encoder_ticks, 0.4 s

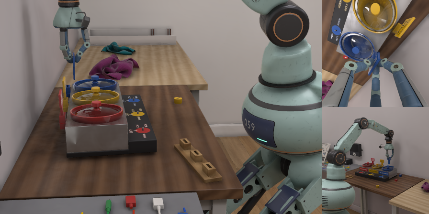R joints 29 32 73 6 66 -14, 502 -279 186, 0 0 -100, 96 -29 0, 0, tips 0 -11 146, 5 4 146, -5 5 145. Torso joints 152. Base. Camera 833 955 456, -43 -85 -32, -89 45 0
2380,2409,2876,2118,2796,1885,0,0,-11,146,5,4,146,-5,5,145,152,0,0,2048

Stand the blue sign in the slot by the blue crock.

2397,2474,2798,2120,2806,1878,16,0,11,133,-15,-12,128,16,-9,127,152,0,0,2048
